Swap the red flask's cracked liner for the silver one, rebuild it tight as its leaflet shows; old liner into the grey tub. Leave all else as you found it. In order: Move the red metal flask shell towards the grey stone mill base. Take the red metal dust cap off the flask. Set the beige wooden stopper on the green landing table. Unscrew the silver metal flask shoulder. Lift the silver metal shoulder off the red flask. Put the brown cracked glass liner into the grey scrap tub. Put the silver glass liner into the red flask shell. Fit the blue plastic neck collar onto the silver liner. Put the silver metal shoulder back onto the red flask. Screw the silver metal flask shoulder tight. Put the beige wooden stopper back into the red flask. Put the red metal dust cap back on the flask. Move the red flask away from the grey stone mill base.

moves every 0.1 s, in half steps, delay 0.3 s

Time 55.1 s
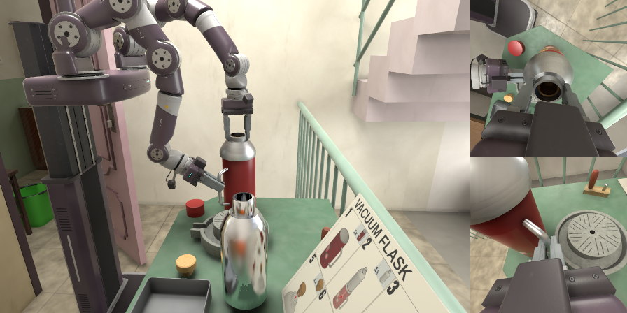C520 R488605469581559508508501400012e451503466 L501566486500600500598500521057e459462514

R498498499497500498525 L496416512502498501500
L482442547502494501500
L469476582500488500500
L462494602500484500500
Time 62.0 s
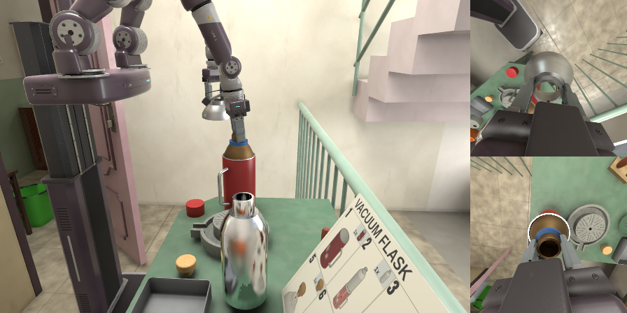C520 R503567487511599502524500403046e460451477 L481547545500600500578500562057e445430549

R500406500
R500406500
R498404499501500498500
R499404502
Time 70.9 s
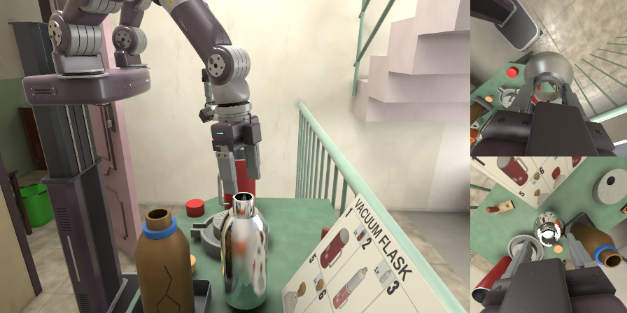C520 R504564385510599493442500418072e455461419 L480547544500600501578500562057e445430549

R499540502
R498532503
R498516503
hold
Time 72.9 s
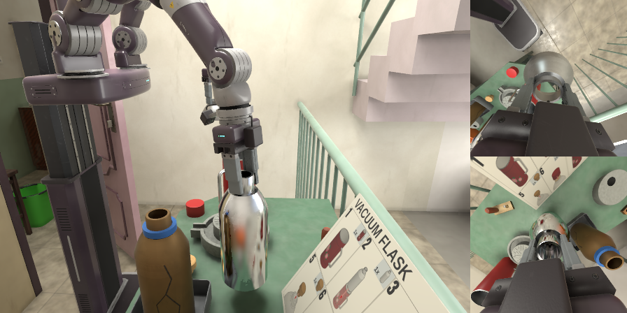C520 R505565384510599493442500418046e455463419 L481547545500600501578500562057e445430549

hold
hold
hold
R497484518500496500500
R497470536500494500500
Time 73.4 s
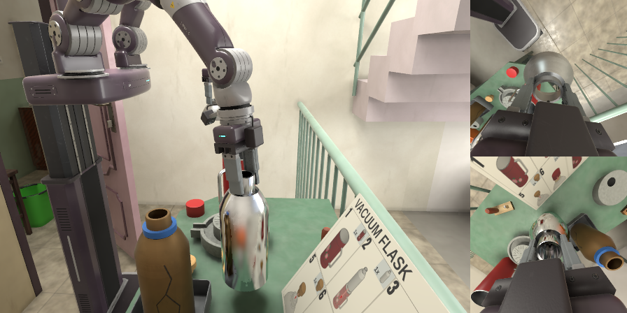C520 R505565384510599493442500418046e456463419 L481547544500600501578500562057e445430549

R498456559500490500500
R495446575500486500500
R497436586502484501500
R497434589502482501500
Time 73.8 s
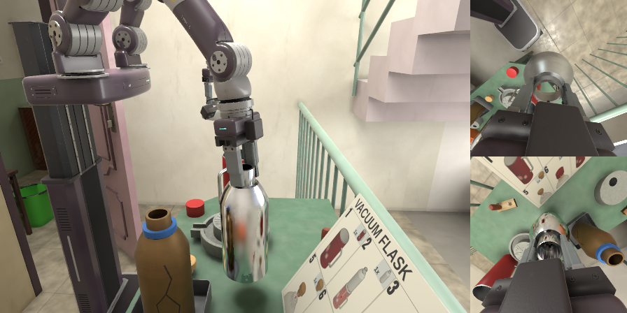C520 R505562389510599493445500416046e455460421 L481547544500600501578500562057e445430549

R497436589500482500500
R497436589500482500500
R497434589502480501500
R497434589502480501500
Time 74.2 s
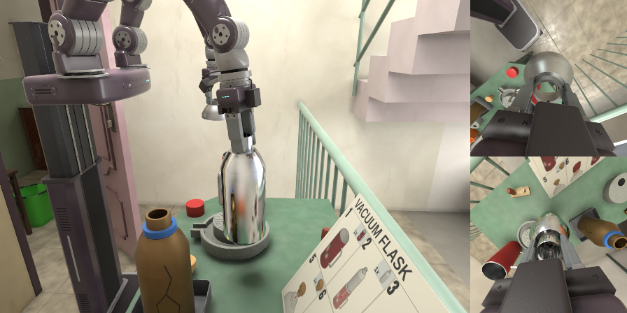C520 R505549407511599494456500410046e453446431 L481547545500600501578500562057e445430549

R499434590500478500500
R499436590500478500500
R499436590502478501500
R497436589503478500500
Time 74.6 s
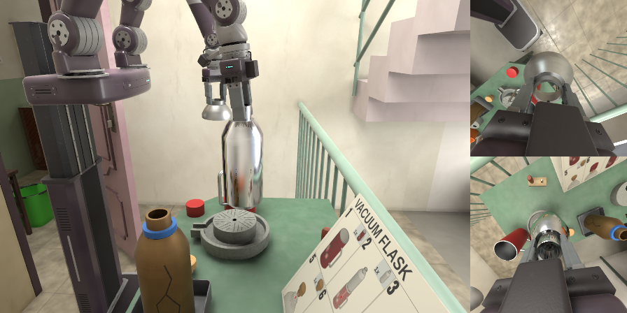C520 R506536426511599496470500405046e449435443 L481547545500600501578500562057e445430549

R497436589501478498500
R496438590500476500500
R498448594500474500500
R499462600502474501500
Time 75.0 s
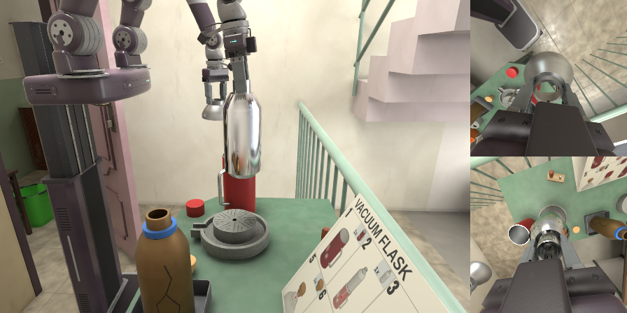C520 R506522445512599498486500401046e443427453 L481547545500600501578500562057e445430549

R498484604502474501500
R498502604500474500500
R497512599501474498500
R498516584503478500500
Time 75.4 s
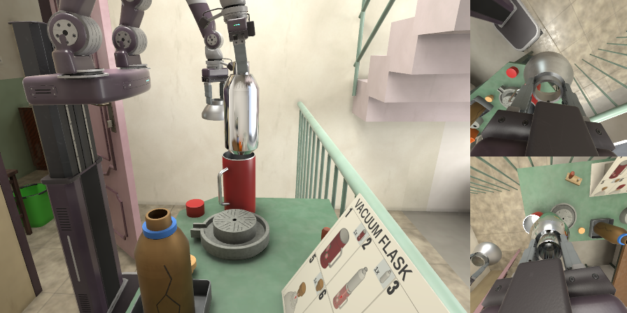C520 R506513466512599500505500400046e438422462 L480547545500600501578500562057e445430549

R497524556502486501500
R496526528500494500500
R497516508
R497502500
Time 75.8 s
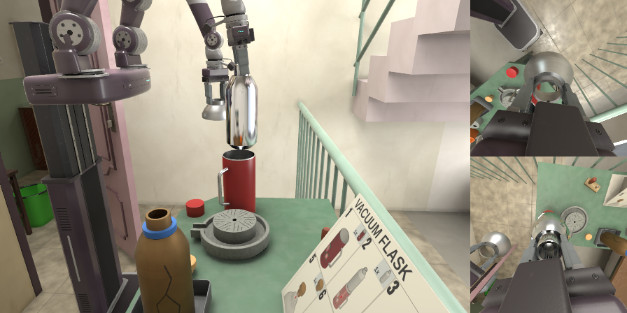C520 R507517486512599502522500402046e440425471 L481547545500600500578500562057e445430549

hold
R497496500
hold
hold
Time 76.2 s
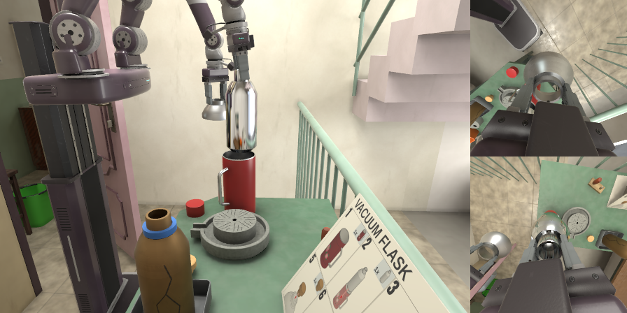C520 R507520488512599503523500403046e442426473 L481547545500600500578500562057e445430549

R497496498
hold
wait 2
R488502496
R480510490
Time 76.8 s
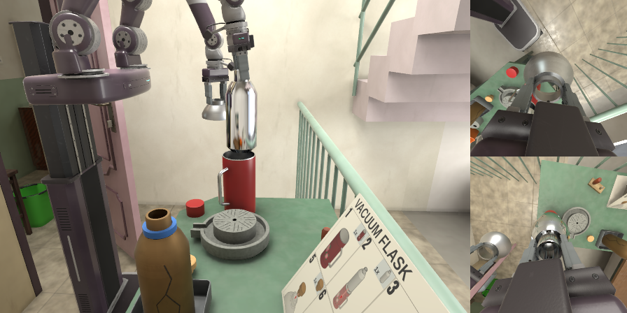C520 R506520488512599503523500403046e442426473 L481547545500600500578500562057e445430549

R485518491
R491526495
R496530499
R497530500
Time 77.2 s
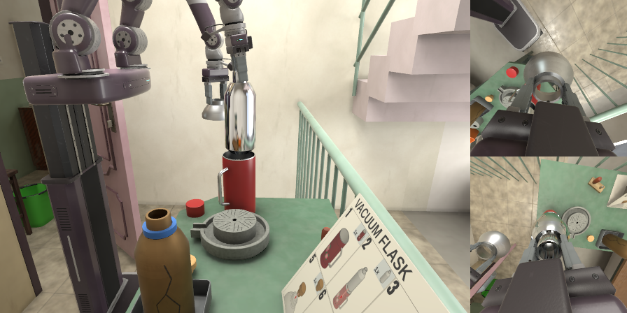C520 R505522487512599503523500403046e441426472 L481547545500600500578500562057e445430549

R497530500
R496532499
R494546498
R494562498
